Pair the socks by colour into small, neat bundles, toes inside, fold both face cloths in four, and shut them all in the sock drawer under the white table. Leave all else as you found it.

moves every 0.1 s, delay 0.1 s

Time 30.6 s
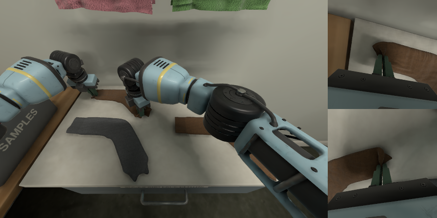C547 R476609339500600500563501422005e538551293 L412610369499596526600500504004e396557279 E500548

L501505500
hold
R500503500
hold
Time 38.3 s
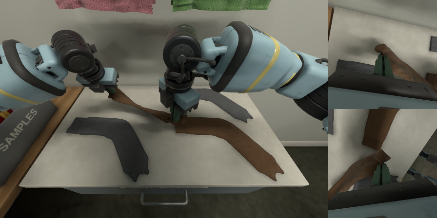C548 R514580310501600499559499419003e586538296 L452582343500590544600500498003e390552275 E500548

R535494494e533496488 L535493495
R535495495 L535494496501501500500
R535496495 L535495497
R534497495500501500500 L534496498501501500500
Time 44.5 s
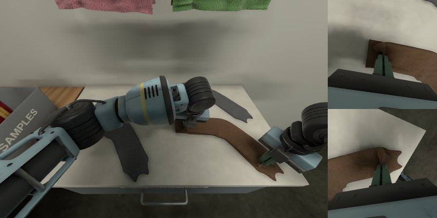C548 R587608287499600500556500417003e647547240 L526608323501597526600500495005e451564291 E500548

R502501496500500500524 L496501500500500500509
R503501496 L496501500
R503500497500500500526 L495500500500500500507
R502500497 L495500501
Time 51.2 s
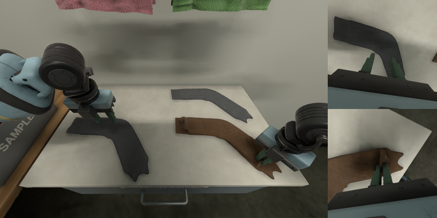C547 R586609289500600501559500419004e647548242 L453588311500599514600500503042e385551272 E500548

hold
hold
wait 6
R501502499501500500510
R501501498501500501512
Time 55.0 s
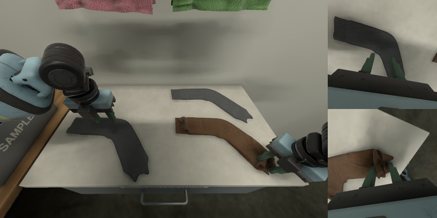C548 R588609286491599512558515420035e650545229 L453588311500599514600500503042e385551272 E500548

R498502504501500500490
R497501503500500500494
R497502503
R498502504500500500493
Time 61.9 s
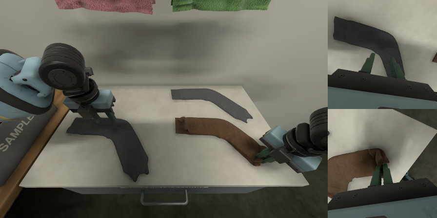C548 R585606290493599509558511420007e648547237 L453588311500599514600500503042e385551272 E500548

R494486509492500494500
R493487511491500494500
R491489513491500494500
R490491514491500493500
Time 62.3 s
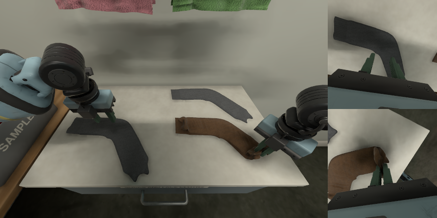C548 R583600294501600498559497419007e644548249 L453588311500599514600500503042e385551272 E500548

R490494514490500493500
R490495515489500492500
R489497515489500492500e474496536
R489499515489500492500e474490533
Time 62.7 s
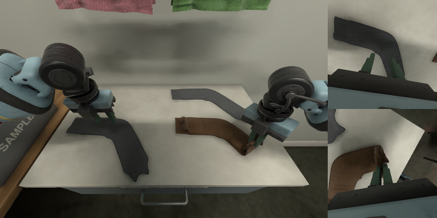C548 R578597300512598483557479421007e634549265 L453588311500599514600500503042e385551272 E500548

R490502515489500492500e474488530
R490506514489500493500e472491528 Le499497500
R490508514490500493500e471492526
R491509513491500494500e473493522
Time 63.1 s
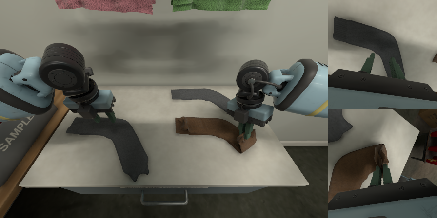C548 R573598306523591467554460426007e622545278 L453588311500599514600500503042e385550272 E500548

R492511512493500495500e476494518
R493512511495500496500e477494516
R493512509496500497500e478494514
R495511507497500497500e483495510
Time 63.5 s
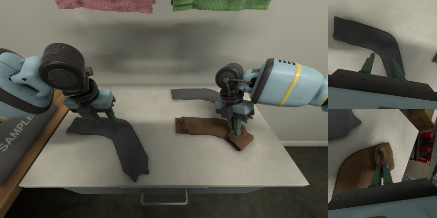C548 R570602311531585457549447431007e611542287 L453588311500599514600500503042e385550271 E500548

R497510505497499498500e487496507
R498507503e491497505
hold
R500501500500500500500
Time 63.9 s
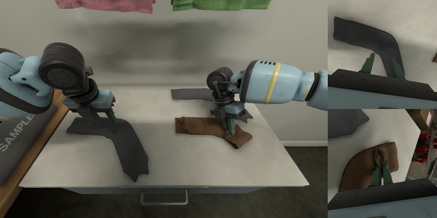C548 R568606314534582454548443434007e604540290 L453588311500599514600500503042e385550271 E500548

hold
hold
hold
R501499499500500500509
R502498497500500500517e500493500
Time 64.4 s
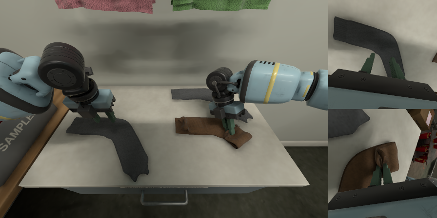C548 R568606314534582454548443434007e604540290 L453588311500599514600500503042e385550272 E500548

R502497497e501490499
R502497497e501491499
R500497499e499492500
R499495502e497492501
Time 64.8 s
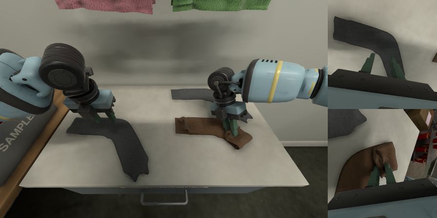C548 R569605313534582454548443434023e605537290 L453588311500599514600500503042e385550272 E500548

R497493504501500500500e496491501
R496492505502500501500e498492500
R495487508504501503500e501494499
R495485509505501504506e504492497
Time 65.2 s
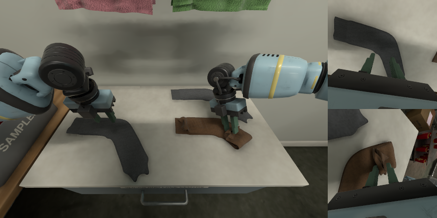C548 R567602315533583455549445433024e603533290 L453588311500599514600500503042e385550272 E500548

R496487506508500506500e511490493
R498492501511500507505
R501494499512500508500
R502495498512500509505 L500500500
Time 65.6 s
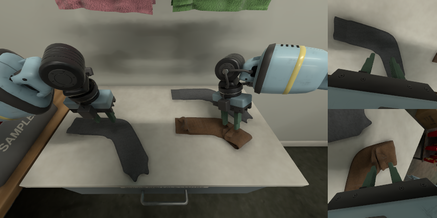C548 R566597316524591467553459426035e608530287 L453588311500599514600500503042e385550271 E500548

R503496496512500509500
R505496494512500508505
R507496491512500508500
R508497488512500509505
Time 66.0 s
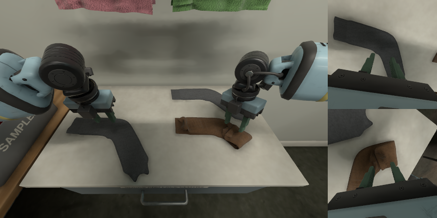C548 R568595314512598484557480421045e620529279 L453588311500599514600500503042e385550271 E500548

R510498484512500509500
R513498482512500508504
R514499481511500507500
R513499481509500507500
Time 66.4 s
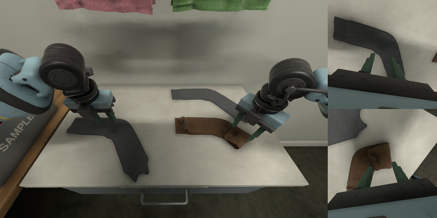C548 R573594308499600502559503419054e634531265 L453588311500599514600500503042e385550271 E500548

R510500485506500505500
R507500489504500503500
hold
R501500498
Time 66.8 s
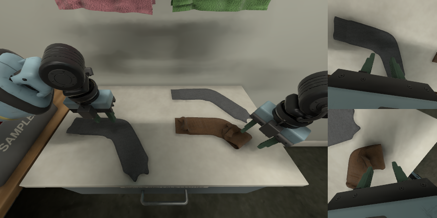C548 R577594302492599511558514420054e643534251 L453588311500599514600500503042e385550271 E500548

hold
hold
R497500502500498500500
R493500504499496499503
R488499507499493498500
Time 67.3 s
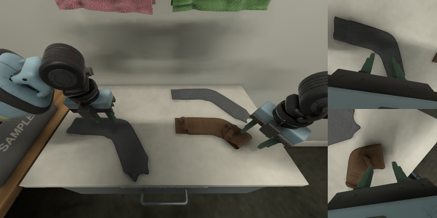C548 R576594302492599511560514421054e643534251 L453588311500599514600500503042e385550272 E500548

R483499509498490497500e485490525
R478499511498487497500
R475498513498485496500
R472498513498485496500
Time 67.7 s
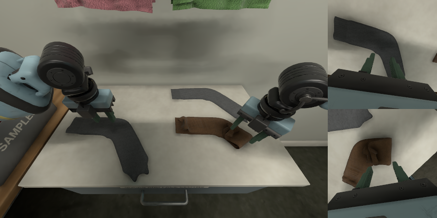C548 R568593306495600507572509432057e637530260 L453587311500599514600500503042e385550271 E500548

R471499512497485496503
R471499512497484497500
R471500512498484497500
R470500512498484496500e467494528
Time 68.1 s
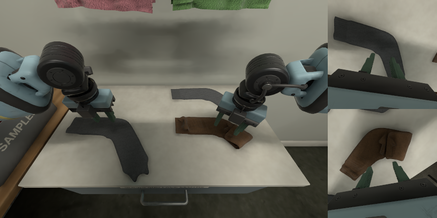C548 R555592311500600502587501450057e625528274 L453587311500599514600500503042e385550271 E500548

R469499512498485496505e466493526
R468500511498485496500e465496524
R468501511497485496500e465499522
R467502511498485496500e462500521
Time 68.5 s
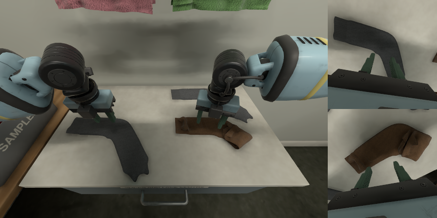C548 R542593316506600499596494472062e610526285 L453588311500599514600500503042e385550271 E500548

R464505512499486497500e460500519
R461513511499487496500
R461520510499488496503
R472523508500490497500
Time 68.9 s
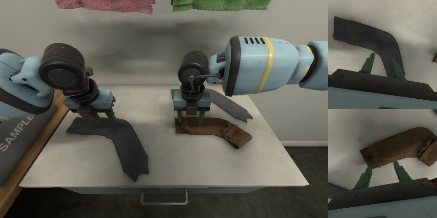C548 R525597320513599499599487493062e592527294 L453588311500599514600500503042e385550272 E500548

R486523504501493498500
R495520501
R499515500500499500500
R500508500
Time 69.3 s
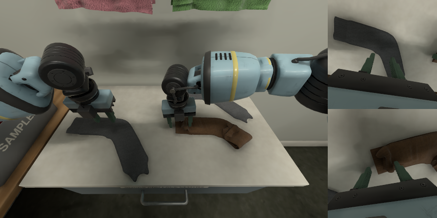C548 R519606322515599500599485501065e581533297 L453588311500599514600500503042e385550272 E500548

hold
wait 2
R500501501
R501503501
R501503500
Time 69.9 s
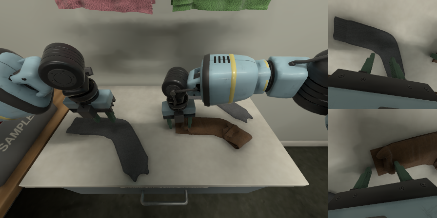C548 R519607322515599500599485501065e581534297 L453588311500599514600500503042e385550271 E500548

R501503499
R500503500
R501504500500500499492
R503504500
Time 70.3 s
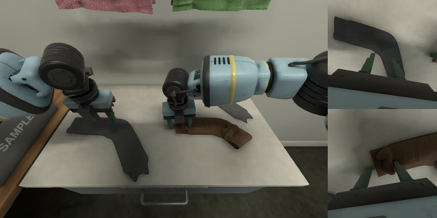C547 R520608322515599500599485501065e581534297 L453588311500599514600500503042e385550272 E500548

R505504499500500499487
R508504499
R508503500499500499491
R508503500
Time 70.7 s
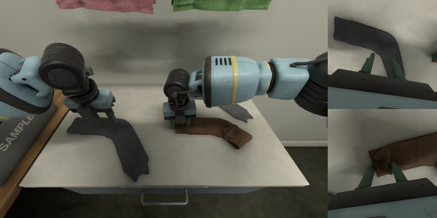C548 R520609322514599501599486501050e583534297 L453588311500599514600500503042e385550272 E500548

R507503500500500498491
R508503500
R508502500500500499491
R508503500
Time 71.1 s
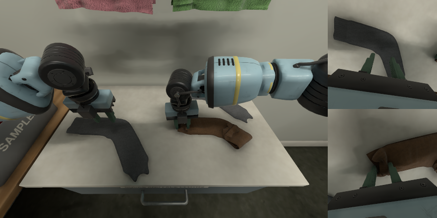C548 R522609322515599501599485501033e584534297 L453588311500599514600500503042e385550272 E500548

R506503500500500499491
R506503500
R506502500500501499491
R507503500
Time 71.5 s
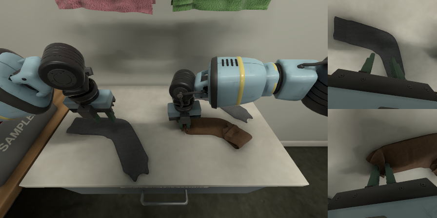C547 R525609322515599501599485502017e586535296 L453588311500599514600500503042e385550272 E500548

R505503500
hold
R502503500
hold
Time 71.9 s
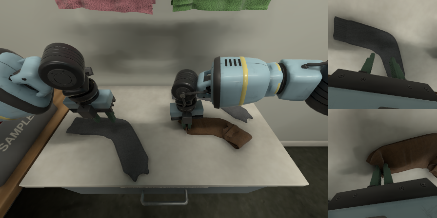C547 R527609322516599501599484501009e587534296 L453588311500599514600500503042e385550272 E500548

hold
hold
hold
hold
hold
hold
hold
hold
hold
hold
R501504500
hold
R501503500
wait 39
R501501500499499501500
R501499500499499502500
R502495500500500504500
R504490499500500505500
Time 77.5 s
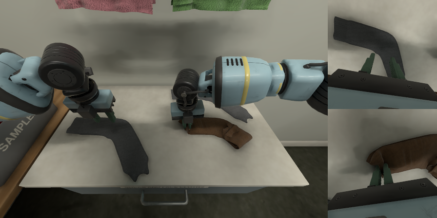C548 R527609322514599500599486502008e588534296 L453588311500599514600500503042e385550271 E500548

R506487500500499508500
R508487500500499510500
R511488500500500511500
R513489500500500512500
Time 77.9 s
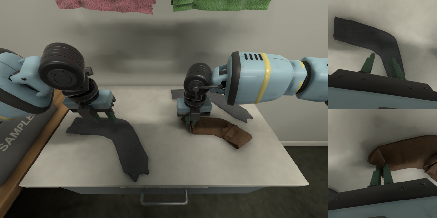C548 R530604322503600500600497502008e597534293 L453588311500599514600500503042e385550271 E500548

R514492500500500513500
R514494499500500514500
R513496499500500514500
R514497500500500514500
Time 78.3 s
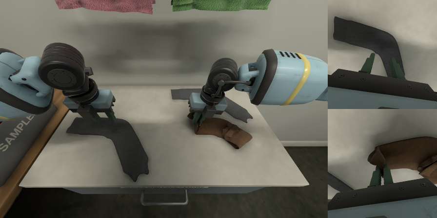C548 R535600322484599500599516502008e611536286 L453588311500599514600500503042e385550271 E500548

R514500500500500513500
R514502500500500513500
R514504500500500514500
R514506499500500514500
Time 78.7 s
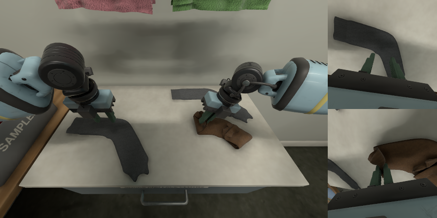C548 R541600322464593499593536502008e623541278 L453588311500599514600500503042e385550271 E500548

R513508499500501512500e516510482
R512509500500501509500
R510510500500500507500
R508510500500500506500
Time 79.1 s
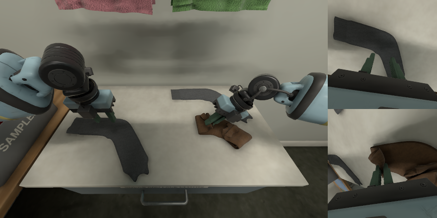C548 R547603322448586499586552502008e631546270 L453588311500599514600500503042e385550271 E500548

R506508500500500504500
R504506499500500503500
hold
hold
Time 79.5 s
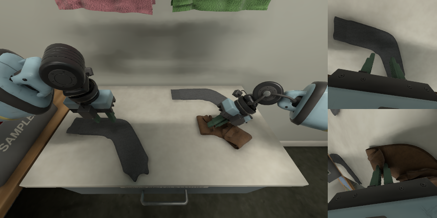C548 R550607322443582499582557502008e633549267 L453588311500599514600500503042e385550271 E500548

hold
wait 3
R498499500500500500509
R497498500500500500518
R496497500
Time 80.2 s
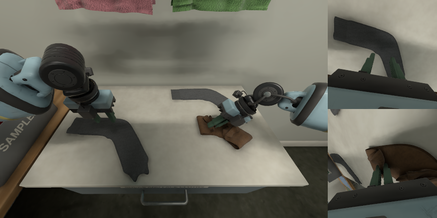C548 R550607322442582499582558502012e633549267 L453588311500599514600500503042e385550272 E500548

R497499500
R499498500
R501496500
R503493500499501499500
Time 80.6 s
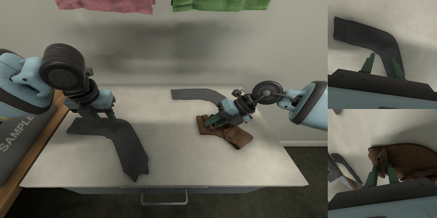C548 R548605322442582499582558502026e632549267 L453588311500599514600500503042e385550271 E500548

R505489500499502497500
R507484500500504495500
R510481500500506494504
R513485500499509494500
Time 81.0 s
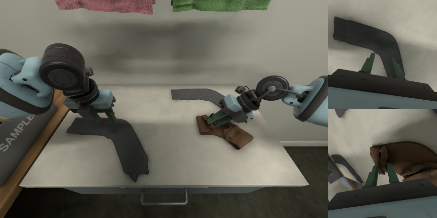C548 R550601322446584501584554499026e633546267 L453588311500599514600500503042e385550271 E500548

R515493499498512494500
R515498496498513495500
R516500494498514495505e509492487
R517500492497515495500
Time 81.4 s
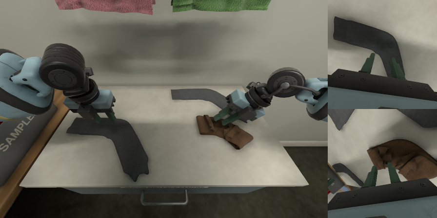C548 R557597321454588507587547484030e636543263 L453588311500599514600500503042e385550271 E500548

R517500490497515496503
R517500489498514496500
R518501488498515495503
R516501487498515495500
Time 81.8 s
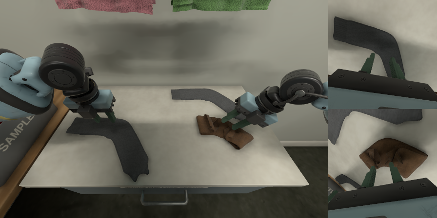C548 R564597317462592513584540463038e640540257 L453588311500599514600500503042e385550271 E500548

R515501487498515495500
R514501487497514495500
R513502488497514496505
R511503489498515496500
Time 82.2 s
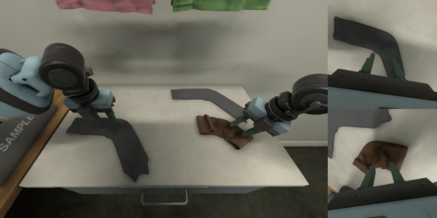C548 R571597312473595518576532444041e643540251 L453588311500599514600500503042e385550272 E500548

R510504490498515496500
R507510492497513496500
R505517494497511497500
R502516496498508499500
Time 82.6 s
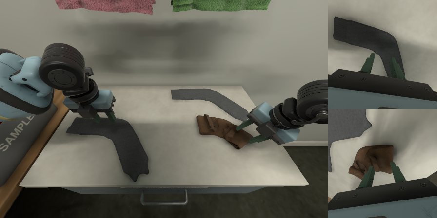C548 R575599308483597519564526427046e644540249 L453588311500599514600500503042e385550272 E500548

R501512497499505500500
R501506499500503500500
Re500498500
hold
